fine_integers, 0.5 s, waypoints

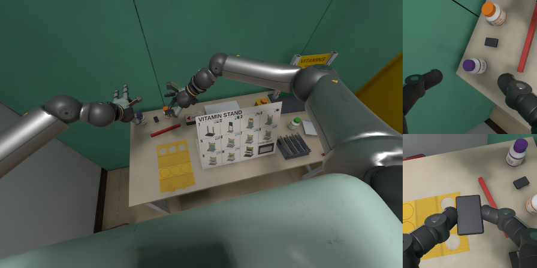R 611 22 247, 9 69 -72, 99 -12 0, 18, tips 0 -20 143, 23 89 140, 0 17 146, -23 81 144. L 635 171 270, 69 -19 -70, -72 -32 -62, 57, tips 0 38 145, 23 -103 129, 0 -36 147, -23 -102 129. Base. Camera 121 -12 785, 52 -12 -84, -23 -97 0
61103,2200,24745,-18977,-16777,-7627,1842,0,-1951,14328,2303,8908,13998,0,1661,14567,-2303,8099,14432,63548,17111,27022,-21016,16234,-10243,5675,0,3842,14509,2303,-10266,12918,0,-3603,14655,-2303,-10213,12941,0,0,0

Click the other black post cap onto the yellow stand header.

61061,2125,24790,-18951,-16776,-7622,346,0,1466,12244,2303,9014,13962,0,-3336,10668,-2303,8092,14438,63519,17024,27037,-21009,16234,-10222,5680,0,3873,14506,2303,-10265,12931,0,-3637,14659,-2303,-10240,12917,9401,-8537,14
